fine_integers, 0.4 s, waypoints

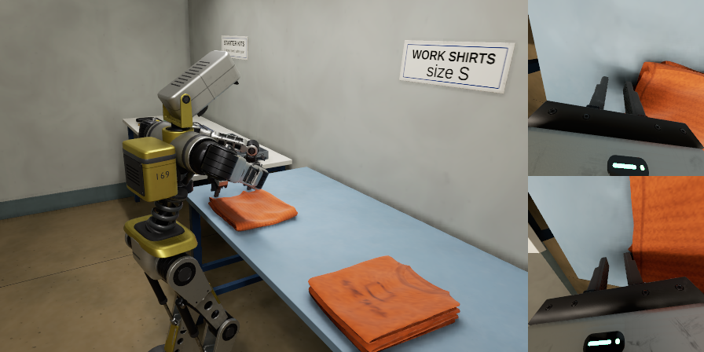R 361 269 38, 8 42 -91, -16 -89 -42, 28. L 535 243 35, 4 22 -97, -17 -96 -23, 28. Base. Camera -574 -1118 724, 63 70 -34, 75 -66 2
36130,26895,3782,-26939,2357,-594,2783,53473,24287,3496,-29038,2588,-369,2839,0,0,0

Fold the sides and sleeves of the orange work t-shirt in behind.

35338,26121,6926,-27813,1234,-559,2783,52890,24640,6589,-29762,1359,-371,2839,-2,-2,2
